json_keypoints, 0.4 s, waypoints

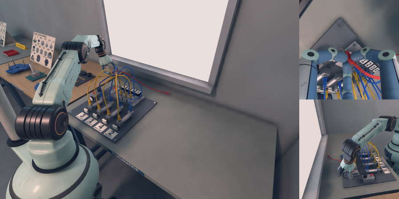R 589 327 124, 9 -27 -96, 31 -91 28, 10, tips 0 -12 129, 11 6 132, -13 3 133. Base. Camera -125 -522 693, 65 46 -60, 57 -82 -1
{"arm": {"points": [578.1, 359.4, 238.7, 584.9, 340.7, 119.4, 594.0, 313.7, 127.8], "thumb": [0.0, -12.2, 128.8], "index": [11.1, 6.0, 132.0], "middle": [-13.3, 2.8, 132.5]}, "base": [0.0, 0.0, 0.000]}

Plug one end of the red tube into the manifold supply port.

{"arm": {"points": [543.4, 359.1, 230.8, 565.2, 307.2, 124.4, 571.9, 291.8, 135.2], "thumb": [0.0, -12.2, 130.8], "index": [-1.4, 3.2, 123.1], "middle": [1.6, 1.5, 122.5]}}
